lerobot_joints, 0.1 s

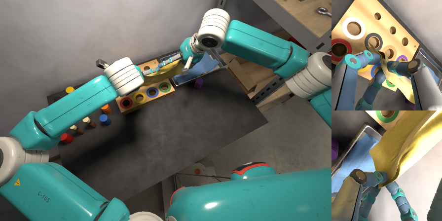R joints 96 8 -60 58 67 -82 50, 565 99 174, 38 17 -91, 87 26 41, 0, tips 0 -7 120, 102 0 103, 0 6 119, -22 0 123. L joints 60 71 -44 124 -120 85 77, 504 296 169, 58 2 -81, 79 24 57, 0, tips 0 7 120, 21 0 123, 0 -6 119, -97 0 108. Torso joints 397. Base. Camera 157 236 642, 40 -8 -91, -12 -99 4
{"right_j1.pos": 95.5, "right_j2.pos": 7.6, "right_j3.pos": -60.4, "right_j4.pos": 57.9, "right_j5.pos": 66.6, "right_j6.pos": -82.5, "right_j7.pos": 50.5, "right_grip.pos": 0, "right_thumb_x.pos": 0.0, "right_thumb_y.pos": -7.5, "right_thumb_z.pos": 120.4, "right_index_x.pos": 101.9, "right_index_y.pos": 0.0, "right_index_z.pos": 102.7, "right_middle_x.pos": 0.0, "right_middle_y.pos": 6.0, "right_middle_z.pos": 119.1, "right_ring_x.pos": -22.0, "right_ring_y.pos": 0.0, "right_ring_z.pos": 123.5, "left_j1.pos": 60.2, "left_j2.pos": 71.5, "left_j3.pos": -44.0, "left_j4.pos": 124.0, "left_j5.pos": -119.6, "left_j6.pos": 84.8, "left_j7.pos": 77.0, "left_grip.pos": 0, "left_thumb_x.pos": 0.0, "left_thumb_y.pos": 7.3, "left_thumb_z.pos": 120.2, "left_index_x.pos": 21.4, "left_index_y.pos": 0.0, "left_index_z.pos": 123.2, "left_middle_x.pos": 0.0, "left_middle_y.pos": -6.0, "left_middle_z.pos": 119.1, "left_ring_x.pos": -96.5, "left_ring_y.pos": 0.0, "left_ring_z.pos": 107.8, "t1.pos": 397.5, "forward.pos": 0.0, "left.pos": 0.0, "turn_left.pos": 0.0}

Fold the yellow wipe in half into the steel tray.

{"right_j1.pos": 96.6, "right_j2.pos": 5.9, "right_j3.pos": -60.6, "right_j4.pos": 48.9, "right_j5.pos": 65.2, "right_j6.pos": -79.2, "right_j7.pos": 44.6, "right_grip.pos": 0, "right_thumb_x.pos": 0.0, "right_thumb_y.pos": -0.2, "right_thumb_z.pos": 116.1, "right_index_x.pos": 101.4, "right_index_y.pos": 0.0, "right_index_z.pos": 103.4, "right_middle_x.pos": 0.0, "right_middle_y.pos": -3.5, "right_middle_z.pos": 113.5, "right_ring_x.pos": -21.9, "right_ring_y.pos": 0.0, "right_ring_z.pos": 123.5, "left_j1.pos": 62.3, "left_j2.pos": 66.4, "left_j3.pos": -46.1, "left_j4.pos": 117.9, "left_j5.pos": -124.8, "left_j6.pos": 83.8, "left_j7.pos": 75.1, "left_grip.pos": 0, "left_thumb_x.pos": 0.0, "left_thumb_y.pos": 0.4, "left_thumb_z.pos": 116.1, "left_index_x.pos": 21.6, "left_index_y.pos": 0.0, "left_index_z.pos": 123.8, "left_middle_x.pos": 0.0, "left_middle_y.pos": 3.6, "left_middle_z.pos": 113.3, "left_ring_x.pos": -97.8, "left_ring_y.pos": 0.0, "left_ring_z.pos": 106.7, "t1.pos": 397.6, "forward.pos": 0.0, "left.pos": 0.0, "turn_left.pos": 0.0}
